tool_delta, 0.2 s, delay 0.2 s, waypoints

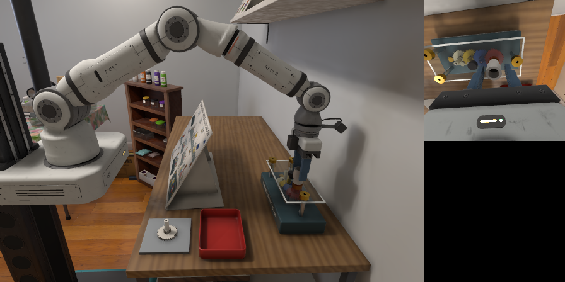R 260 367 635, -1 100 0, 1 0 -100, 44. Base. Camera 1324, 0 39 92, 100 -1 0

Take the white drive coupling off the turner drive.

R500500502500500500460 B500500500
